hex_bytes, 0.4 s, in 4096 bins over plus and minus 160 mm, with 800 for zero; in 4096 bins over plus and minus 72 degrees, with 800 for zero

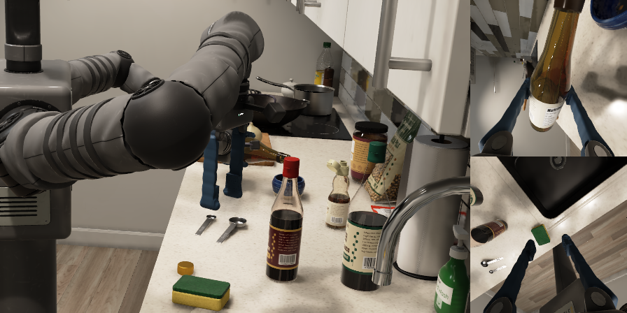R 2 365 1054, -1 100 0, -49 0 -87, 60. L 62 507 1869, 41 31 86, -18 95 -26, 70. Camera 601, 2 27 96, 100 -6 0

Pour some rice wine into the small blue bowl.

80080080080080080084C800800800800800800830
